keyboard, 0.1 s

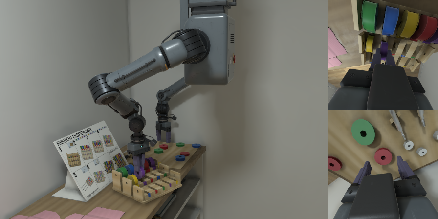R -20 614 2039, 0 100 0, -69 0 72, 76. L -130 558 1429, 0 100 0, 71 0 71, 18. Base. Camera 677, -1 20 98, 100 3 0

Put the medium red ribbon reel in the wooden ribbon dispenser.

R> f4 L> f2 x18
